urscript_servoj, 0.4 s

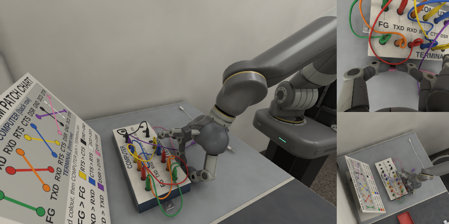R joints -76 31 -66 114 18 39 64, 608 151 843, 40 -11 -91, 19 -96 20, 13, tips 0 -19 158, 30 124 157, 0 17 160, -30 125 157. Torso joints 570. Base. Camera 766 480 1213, -26 -85 -46, -96 29 1
servoj([-1.3223, 0.5465, -1.1531, 1.9812, 0.3105, 0.6856, 1.1232])
rq_move(233)
set_thumb([0.000, -0.019, 0.158])
set_index([0.030, 0.124, 0.157])
set_middle([0.000, 0.017, 0.160])
set_ring([-0.030, 0.125, 0.157])
set_torso([0.570])
set_base([0.000, 0.000, 0.0000])

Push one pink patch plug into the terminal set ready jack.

servoj([-1.2814, 0.4483, -1.0740, 2.0705, 0.3326, 0.5629, 0.9915])
rq_move(234)
set_thumb([0.000, -0.020, 0.158])
set_base([0.000, 0.000, -0.0002])
